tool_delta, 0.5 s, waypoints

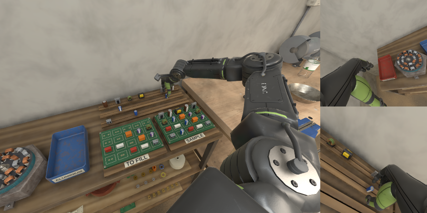R 35 498 645, 0 100 0, -39 0 92, 22, tips 15 21 124, 15 72 125, 6 43 74, -10 40 66, -21 39 60. L -569 218 1, 0 100 0, 66 0 -75, 96, tips 15 12 123, 21 -106 124, 4 -106 125, -13 -107 122, -28 -104 102. Base. Head -42 43. Camera 548, 0 69 73, 100 0 0

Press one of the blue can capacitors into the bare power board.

R488511509500500500501t500500500i500500500m500500499r500500499l500501500 L500500500 B500500500
